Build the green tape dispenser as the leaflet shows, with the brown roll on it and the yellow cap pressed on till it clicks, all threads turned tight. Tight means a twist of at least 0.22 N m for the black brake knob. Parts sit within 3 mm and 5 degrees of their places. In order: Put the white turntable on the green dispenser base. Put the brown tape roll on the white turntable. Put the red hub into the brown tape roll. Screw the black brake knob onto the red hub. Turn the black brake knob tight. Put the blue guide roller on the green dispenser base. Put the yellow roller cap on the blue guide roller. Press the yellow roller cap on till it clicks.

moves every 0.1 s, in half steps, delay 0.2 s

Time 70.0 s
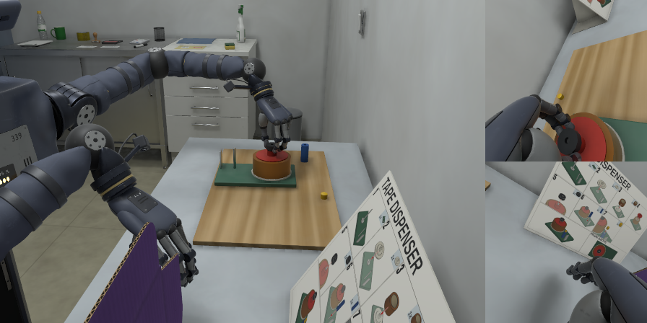C523 R465607397500600500590500457096t515488623i521606624m504606625r487607622l472604602e395586348 L520608533500600500443500582030t516477624i524432626m506432625r490457556l478459551e433558580

L497498500500420500500i500495500m500495500r500502504l500500503
L500498497499418499500t500502500l500501503e479504513
L500500497500418500500r500502507l501502506
L500500500500416500500l500501504e502446487
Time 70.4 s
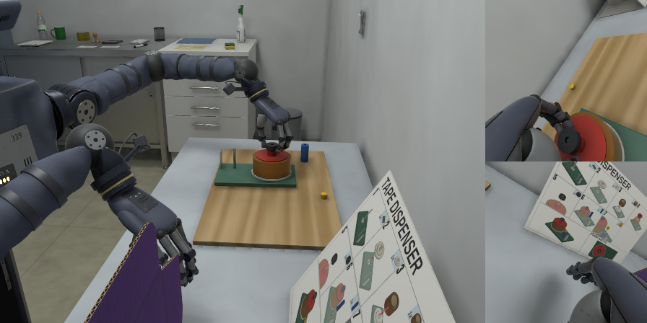C523 R465607397500600500590500457096t515488623i521606624m504606625r487607622l472604602e395586348 L519608533500600500411500546039t515481624i524426626m506426625r490459558l478459553e429561583

L499500499500416500500r500500504l500500503e514462482
L500500500500414500500r500500502l500500502e530472474
L501500501500404500500r500500502e544446453
L500498500500396500500r500500502
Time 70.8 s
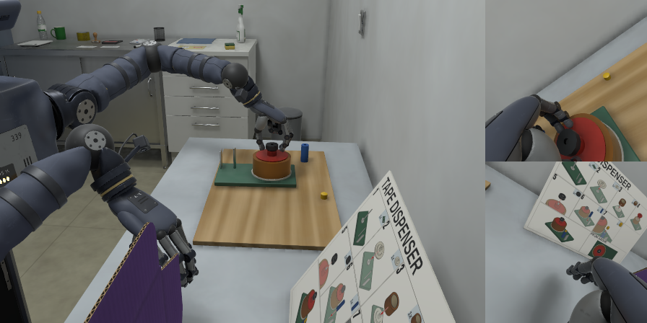C523 R465607397500600500590500457096t515488623i521606624m504606625r487607622l472604602e395586348 L519608533500600500400500494040t515481624i524426626m506426625r490459563l478460557e430553581

L500496497500392500500l500500501
L500498497500388500500
L501500499500388500500
L501500499500388500500l501501501
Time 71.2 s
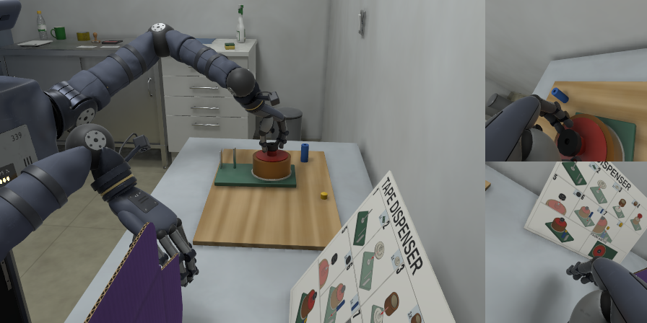C523 R465607397500600500590500457096t515488623i521606624m504606625r487607622l472604602e395586348 L519608533500600500433500426040t515481624i524426626m506426625r490459565l478460559e440539567

L500500500500388500500
L500500500500388500500
L500500500500388500500
L500500500499388501500t500495500i500506500m501504501
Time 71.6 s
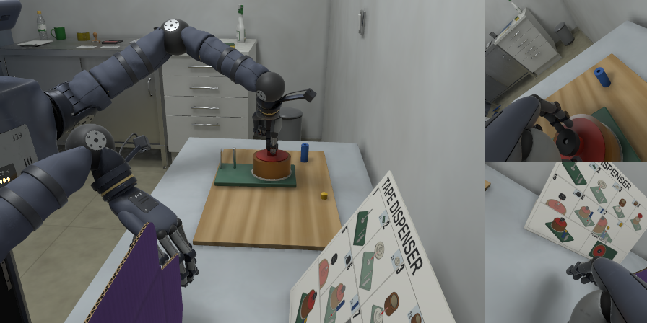C523 R465607397500600500590500457096t515488623i521606624m504606625r487607622l472604602e395586348 L519608533500600500510500401040t515481624i524426626m506426625r490459566l479461560e454534547

L500500500499390501500
L501498501500400500500t500495500i500507500m500504500
L500498503500440500500t500495500m500505500
Lt500498499i499503499m500502499
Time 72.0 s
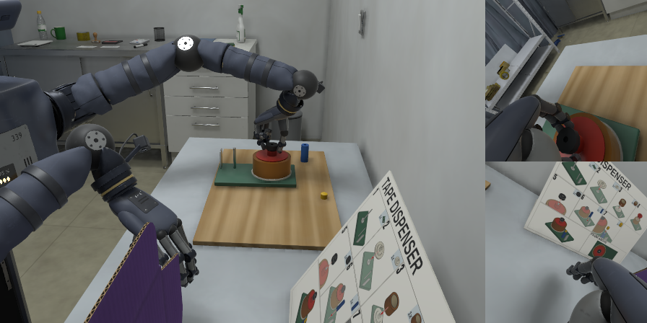C523 R465607397500600500590500457096t515488623i521606624m504606625r487607622l472604602e395586348 L520608533500600500585500447031t515477624i524431626m506429626r490459566l479461560e465546532

L499498499t501493498i499505498m500505498r500500499l500499498
Lt501488497i499507498m500507497r500500497l500500497
L501498499500510500500t501483496i499509498m499509497l501500497
L500498500500550500500t502474491i498514496m499513495r500500497l501500497
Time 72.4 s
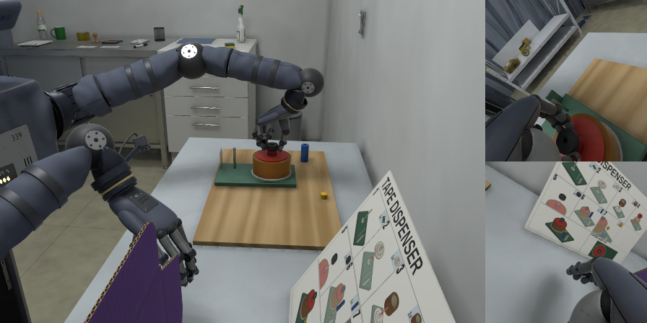C523 R465607397500600500590500457096t515488623i521606624m504606625r487607622l472604602e395586348 L519608533500600500589500455028t515475624i524432625m506431625r490459565l479461559e466547531

L500498500500588500500t503470489i497517495m499515494r500500497
L499498499500606500500m500516494l500500498
L499498501500610500500t502469488i497518494m500517493r500500497l500500498
L499498501499610499500m500517494l500500498
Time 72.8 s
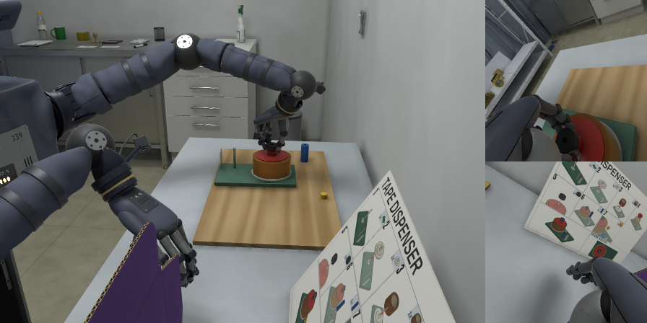C523 R465607397500600500590500457096t515488623i521606624m504606625r487607622l472604602e395586348 L520608533499600500562500421025t516473624i524433625m505432625r490459561l479461555e463542534

L499498501499608499500m500516494r500499497l500499498
L500498500500608500500
L500498500501608499500
L500498503501608499500i498516495r499499498l500499499
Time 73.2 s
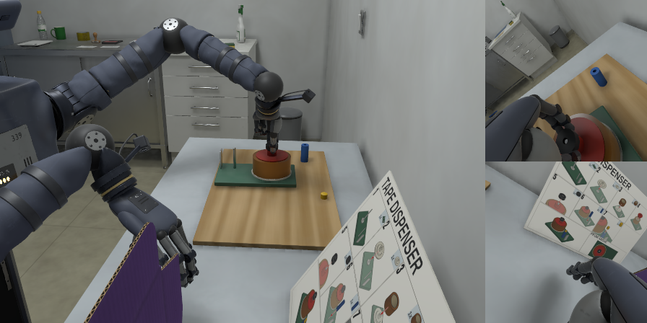C523 R465607397500600500590500457096t515488623i521606624m504606625r487607622l472604602e395586348 L520608533500600499484499401025t516474624i524434625m506433625r490459558l479460553e453534547

L500498503500608500500e436540597
L500498503500606500500
L501498501499604499500
L501500501499596499500t499468487m500514494r500499499l500499499e448580568
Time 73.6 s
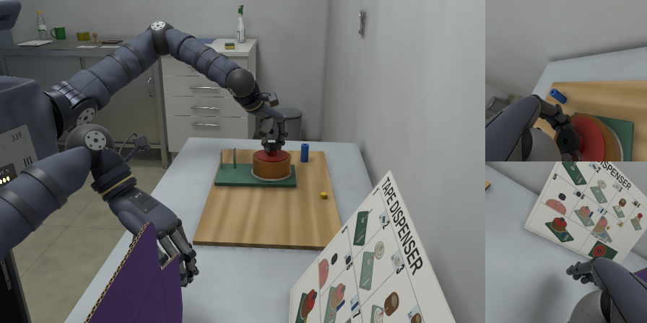C523 R465607397500600500590500457096t515488623i521606624m504606625r487607622l472604602e395586348 L519608532499600500413500451025t518474624i524434625m506433625r490458556l478459552e437541572

L501498501499590499500
L501498501500588500500t496468487
L503500500500586500500
L503500500500582500500t493468487
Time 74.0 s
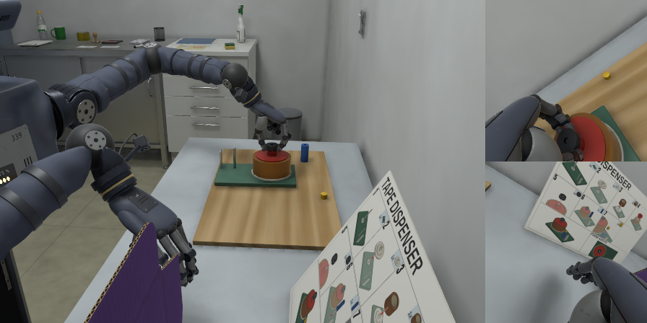C523 R465607397500600500590500457096t515488623i521606624m504606625r487607622l472604602e395586348 L519608533500600500402500518025t521474624i524434626m506434625r490457556l478458551e429559583

L501498499500554500500
L500498500500522500500t489468487m500511495
L500498500
Lt486468487m500511496
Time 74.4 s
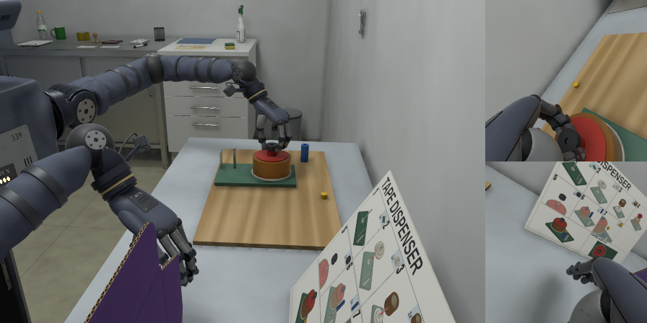C523 R465607397500600500590500457096t515488623i521606624m504606625r487607622l472604602e395586348 L519608533500600501416500554024t524474624i523434626m506435624r490457556l478458551e429563583

L500500500500500500500
hold
Lt485468486
hold
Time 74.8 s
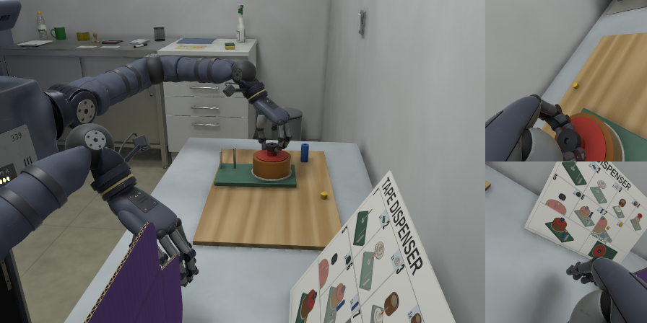C523 R465607397500600500590500457096t515488623i521606624m504606625r487607622l472604602e395586348 L519608533501600500415500553024t523474624i523434625m505435625r490457556l478458551e429563583

Lt484468486
L500500500500500500500
hold
hold
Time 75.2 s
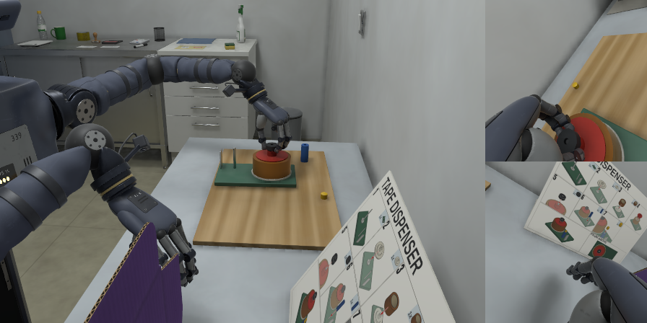C523 R465607397500600500590500457096t515488623i521606624m504606625r487607622l472604602e395586348 L519608532501600500415500553024t522474624i523434625m505435625r490457556l478458551e429563583

hold
Lt494480494i500509497m501507497
Lt498497500i500502500m500501500
Lt500501500i500499500m500499500
Lt499502500i499497500m500497500
Lt499503500i499496500m500496500
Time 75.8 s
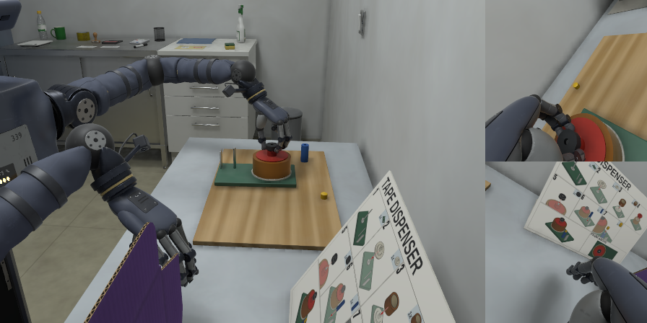C523 R465607397500600500590500457096t515488623i521606624m504606625r487607622l472604602e395586348 L519608532501600500415501553027t523476625i524434626m505434625r490457556l478458551e429564583

Lt497505500i500494500m500493500r500501501l500501501
Lt494505500i500494500r500501502
Lt494503500m501496500r500502506l501502505
L500500500t496500500m501498500r500501505l501501503
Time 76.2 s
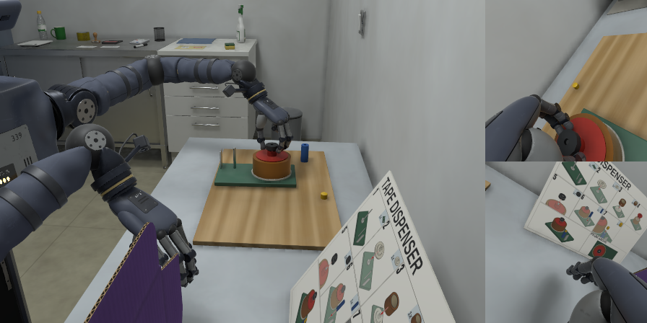C523 R465607397500600500590500457096t515488623i521606624m504606625r487607622l472604602e395586348 L519608532501600500415500553036t521480624i523429626m505429625r490458556l478458551e429564583

Lt498499500l501501506
L500500500500488500500i501500500r500500502
L500498500501456501500r500500502l500501504
L500498500500428503500t499500500r500500502l500500502
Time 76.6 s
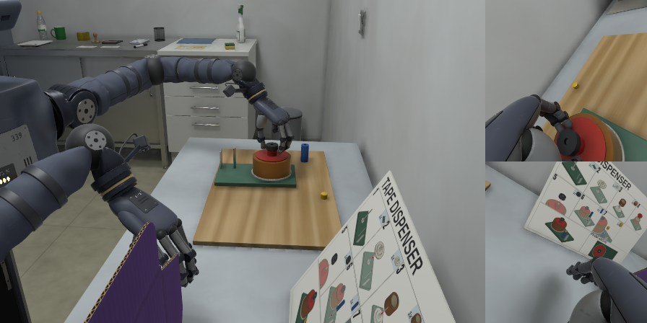C523 R465607397500600500590500457096t515488623i521606624m504606625r487607622l472604602e395586348 L520608533500600500415500553040t516481624i523426626m506426625r490459562l479460556e429564583

L500496500500414500500r500500502e511464488
L499498499500408500500r500500502l501500501e522468480
L500492500499420499500t500498500i500502500m500501500r500500502e528468475
L503476500500456497500t500493499i499504499m500503499r500500501l501500499e517472483
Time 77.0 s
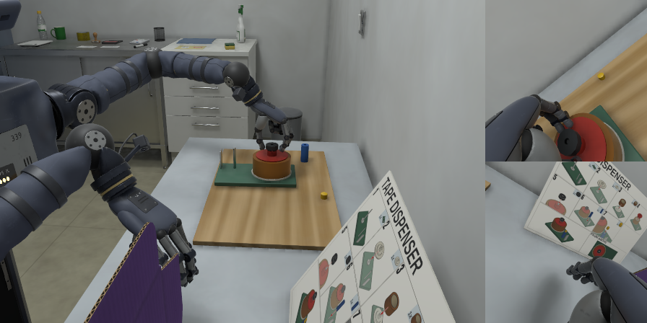C523 R465607397500600500590500457096t515488623i521606624m504606625r487607622l472604602e395586348 L519608533499600500400499493040t515481624i524426626m506426625r490459564l478460559e431557581

L508464509500484500500t500498500i500502500m500501500r500500501l500501500
L524458527500488500500i500499500
L541466544500482500500t500501500i500499500l500500501
L550490554501474501500i500499500
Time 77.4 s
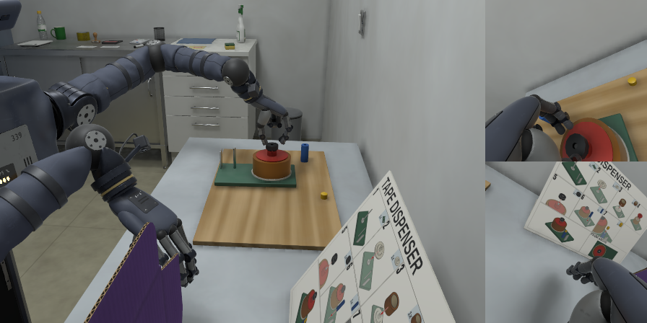C523 R465607397500600500590500457096t515488623i521606624m504606625r487607622l472604602e395586348 L522601535500600500404500471035t515478624i524428625m506427625r490460566l479461560e434551578

L552510556500470500500
L550520554500468500500
L546524552500468500500
L548526551501468499500
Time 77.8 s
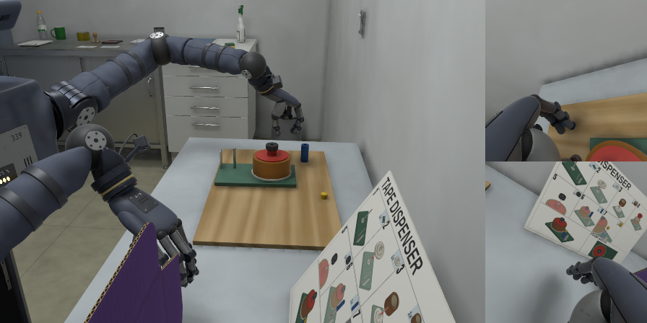C523 R465607397500600500590500457096t515488623i521606624m504606625r487607622l472604602e395586348 L531601546499600500411499454037t515479624i524427625m506427625r490459566l479461560e437546573

L548530551501468499500
L548534551501472499500
L541534546501478499500
L529530533500486497500
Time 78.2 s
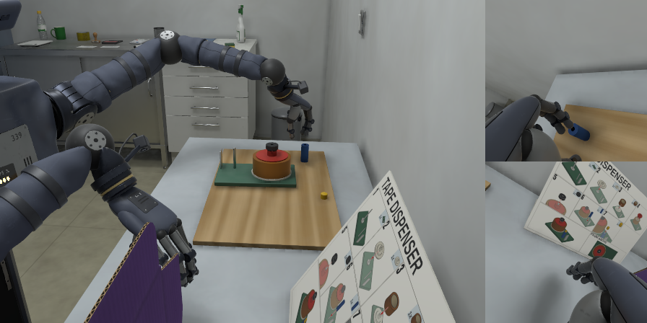C523 R465607397500600500590500457096t515488623i521606624m504606625r487607622l472604602e395586348 L542607557499600500425499434037t515479624i524427625m506427625r490459566l479461560e446544565

L516524518500492497500
hold
L501502501
hold
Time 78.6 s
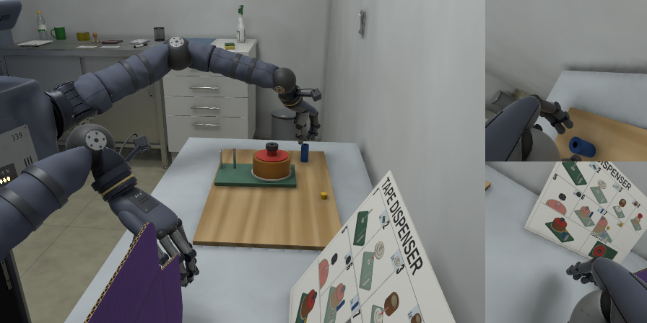C523 R465607397500600500590500457096t515488623i521606624m504606625r487607622l472604602e395586348 L548613563500600500431500427037t515479624i524427625m506427625r490459566l479461560e452547559

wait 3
L499500499
hold
hold
L499512501t500499500i500501500m500501500
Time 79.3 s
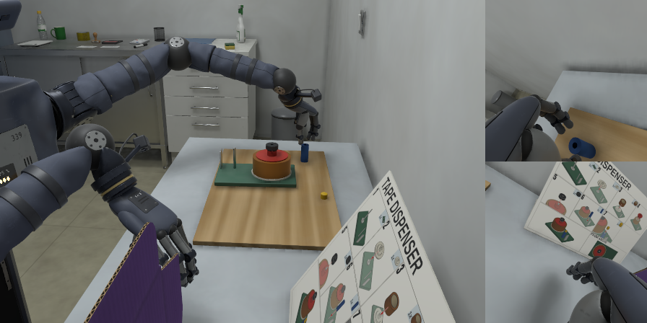C523 R465607397500600500590500457096t515488623i521606624m504606625r487607622l472604602e395586348 L548613563500600500431500427037t515479624i524427625m506427625r490459566l479461560e452547559

L499524501t500496500i500502500m500502500l500500499
L499530501t501500500i499500500m500499500
L499528501t500501500i500501500m500501500
L497516500t500502500m500500501
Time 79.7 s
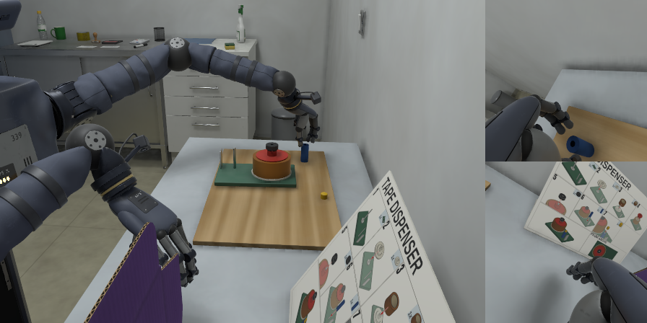C523 R465607397500600500590500457096t515488623i521606624m504606625r487607622l472604602e395586348 L547616563500600500431500427035t515478624i524428625m506428625r490459566l479461560e452548559

Lm500501500
L500498500
L500500500i500499500
Lt500496500i500504500m500504500
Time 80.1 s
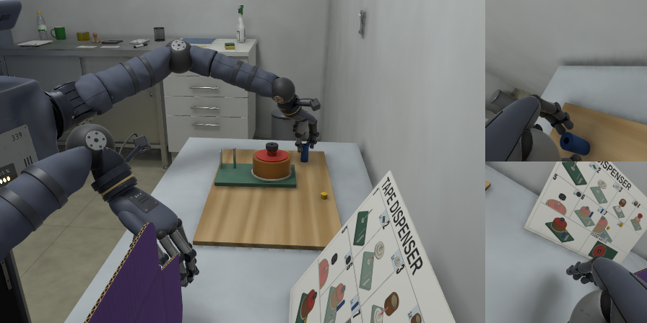C523 R465607397500600500590500457096t515488623i521606624m504606625r487607622l472604602e395586348 L547620563500600500431500427035t515479624i524429625m506428625r490459566l478461559e453549559

Lt500489500i500511500m500512500
Lt500489500i500511500m500511500
Lt500498500i500501500m500501500
Lt501492498i499503499m500503498r500500498l501500499
Lt501485495i499506497m500506496r500500497l501500497
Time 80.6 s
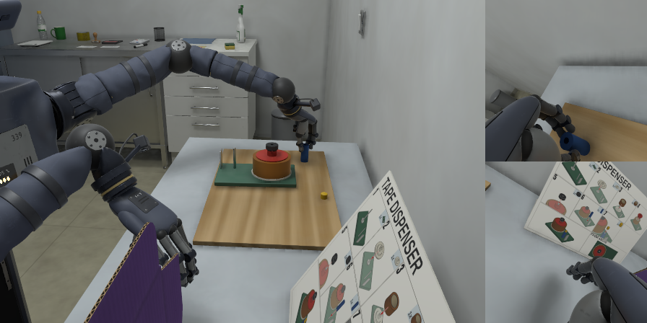C523 R465607397500600500590500457096t515488623i521606624m504606625r487607622l472604602e395586348 L547620563500600500431500427019t515471624i524437626m506437626r490459566l478461559e453549559

L500496500t502480494i499510497m500510496
L500484500t501483494r500500497
L497468500r500500497l501500498
L486448493l501499498
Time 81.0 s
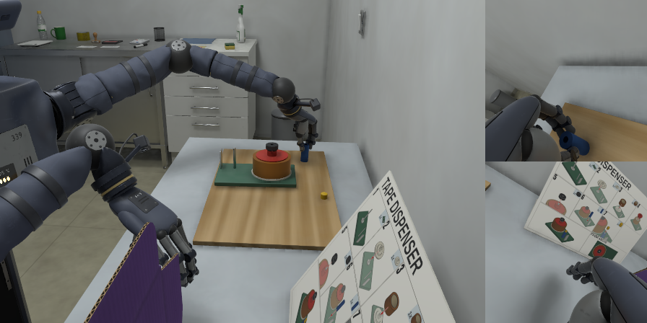C523 R465607397500600500590500457096t515488623i521606624m504606625r487607622l472604602e395586348 L547620563500600500431500427015t516468624i524438625m506437625r490460563l479461557e453549559

L468434488r500500497l500500498
L445436480501498501500l500500498
L422448472
L411460466499496501500t501484495r500499497l500499498
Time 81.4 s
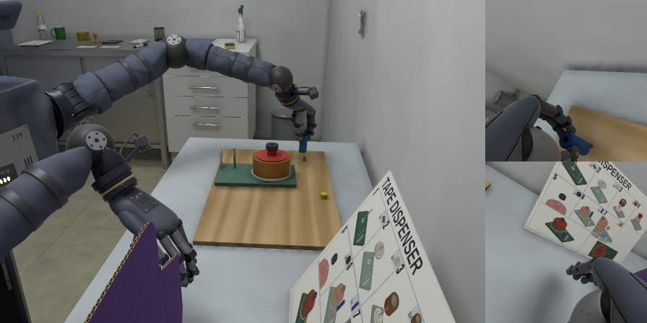C523 R465607397500600500590500457096t515488623i521606624m504606625r487607622l472604602e395586348 L543608561500600500431500427015t516468623i524438625m507437625r490460560l479460554e446544564

L407468464499496501500
L404472464
L404472464500496503500
L403474463r499499499l500499499
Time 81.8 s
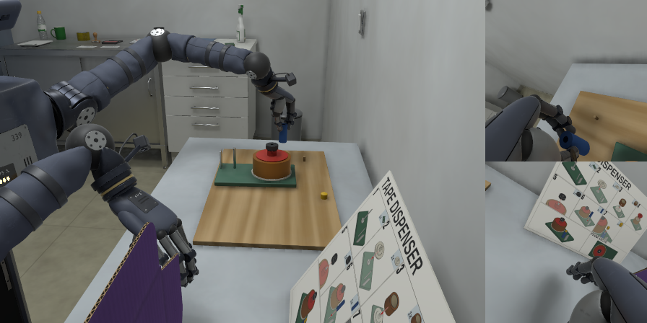C523 R465607397500600500590500457096t515488623i521606624m504606625r487607622l472604602e395586348 L526600555501600500433500426015t515468623i524438625m507437625r490459557l479460552e437544573

L403480463500496503500
L407488464e472532525
L414498469e468498515
L438514478500498503500e471474507
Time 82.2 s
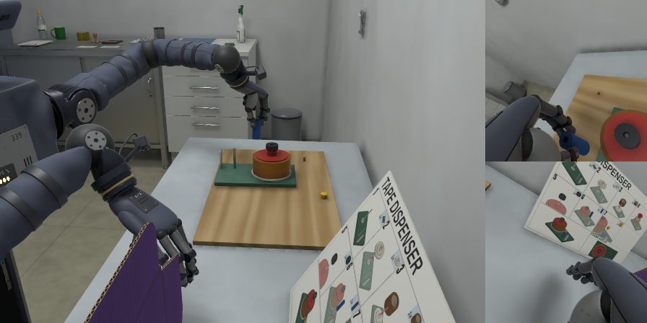C523 R465607397500600500590500457096t515488623i521606624m504606625r487607622l472604602e395586348 L506595547501600500435500424015t515468624i524439625m507437625r490458556l478459551e428551582

L463524488e483480502
L485520495e496496501
hold
hold
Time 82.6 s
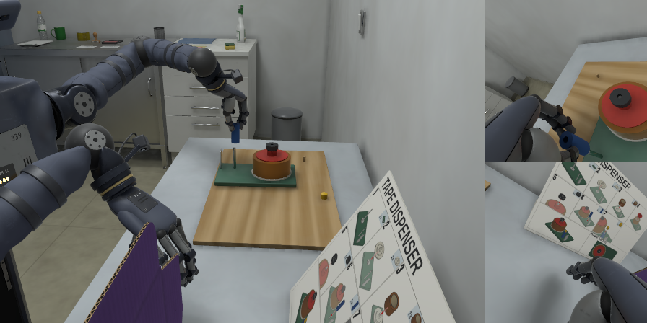C523 R465607397500600500590500457096t515488623i521606624m504606625r487607622l472604602e395586348 L492597542501600500436500423015t515468624i524439625m507437625r490458556l478459551e422550584

hold
L497500500
L497504497503500497500
L499506496504500496500
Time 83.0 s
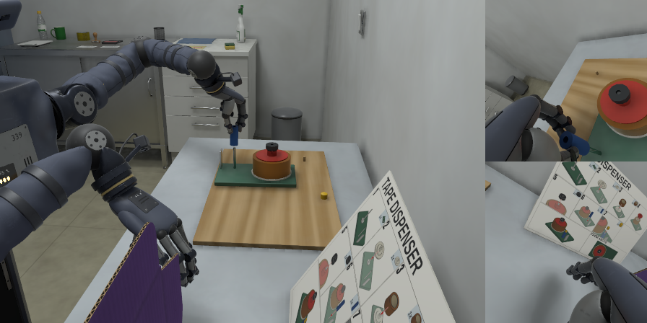C523 R465607397500600500590500457096t515488623i521606624m504606625r487607622l472604602e395586348 L492598542500600500436500423015t515468624i524439625m507437625r490458556l478459551e422550584

L499510496
L500510497501500499500
L500510500
L500510500
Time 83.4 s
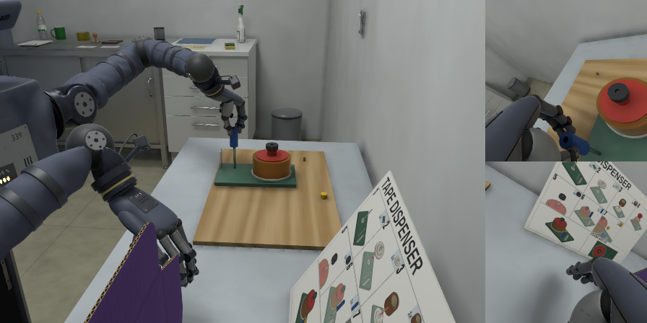C523 R465607397500600500590500457096t515488623i521606624m504606625r487607622l472604602e395586348 L492599541501600502436502423015t515468624i524439625m507437625r490458556l478459551e423550584

Lt502483495r500499499
L499504499
hold
hold
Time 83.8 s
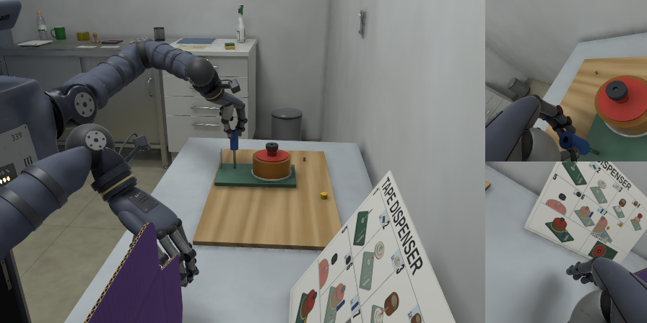C523 R465607397500600500590500457096t515488623i521606624m504606625r487607622l472604602e395586348 L492601541502600502436503423015t515468624i524439625m507437625r490458556l478459551e423551584

L500518500
L500538500
L500552500
L499556501
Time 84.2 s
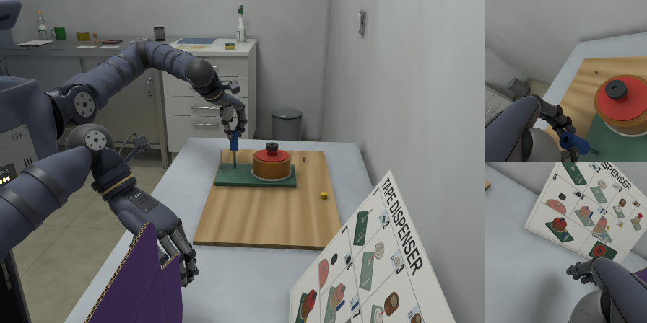C523 R465607397500600500590500457096t515488623i521606624m504606625r487607622l472604602e395586348 L492603541502600502436503423015t516468624i524438625m507437625r490457556l478459551e423551584

L500548500
L499534499
L499518499
hold
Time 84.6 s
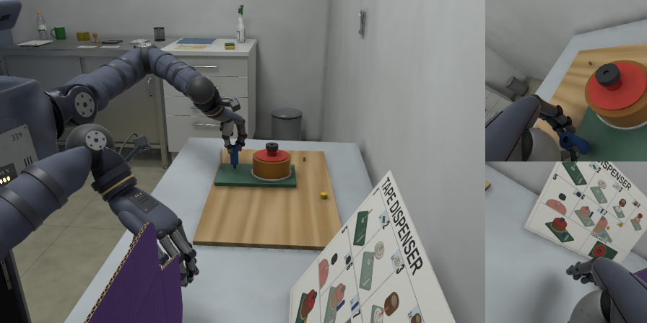C523 R465607397500600500590500457096t515488623i521606624m504606625r487607622l472604602e395586348 L492615541502600502436503423015t516468624i524438625m507437625r490457556l478459551e425556584

hold
hold
Lt501492498i499504499m499505499
Lt500501500i500501500m500501500
Lt500502500i500499500m500499500
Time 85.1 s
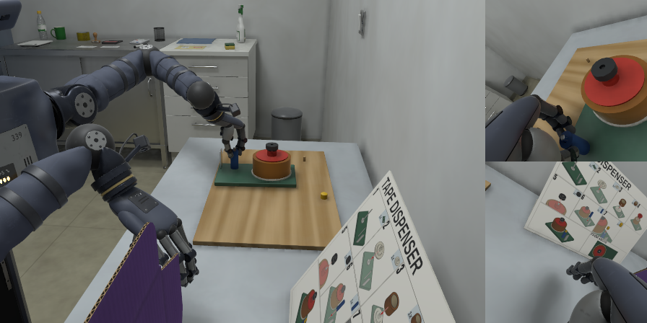C523 R465607397500600500590500457096t515488623i521606624m504606625r487607622l472604602e395586348 L492616541502600502436503423015t516468624i524438625m507437625r490457556l478459551e425556584

Lt500503500i500497500m500497500
Lt500503500i500496500m500496500
Lt500503500i500496500
Lt500503500r500501502l500501502
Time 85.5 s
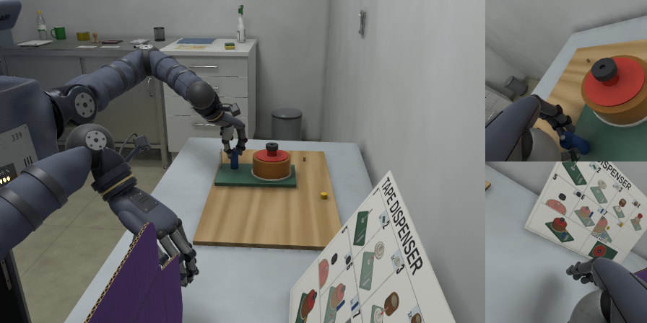C523 R465607397500600500590500457096t515488623i521606624m504606625r487607622l472604602e395586348 L492616541502600502436503423020t516471624i524436625m507434625r490457556l478459551e425556584

Lt500503500r500502506l501503503
Li500499500m500499500r500501504l501502505
Lr500501503
L500488500t500502500i499498500m500498500r500501505l500500502
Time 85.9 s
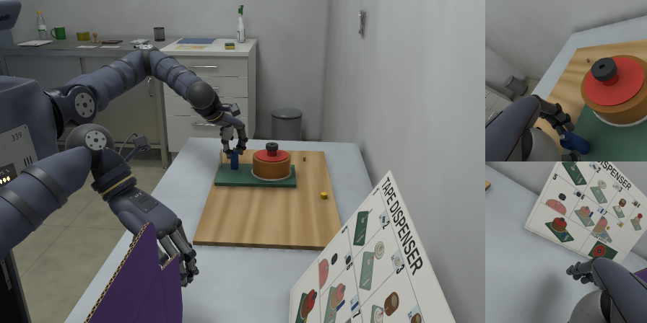C523 R465607397500600500590500457096t515488623i521606624m504606625r487607622l472604602e395586348 L492616541502600502436503423027t515474624i524432625m507432626r490459559l478461553e425556584

L500470500r500501505l500500502
L504446499
L512424492500502500500l501500502e503484495
L527424482500506500500e513456481
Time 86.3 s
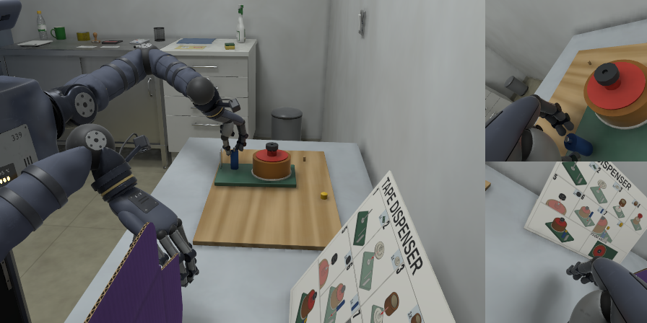C523 R465607397500600500590500457096t515488623i521606624m504606625r487607622l472604602e395586348 L492610541502600502436503423031t515476624i523430625m507430626r490460565l478461557e425555584

L546442470501510501500r500500501l500500502e525432465
L562460459500514500500e534426451
L574482448499518501500l500500501
L583502443499520501500
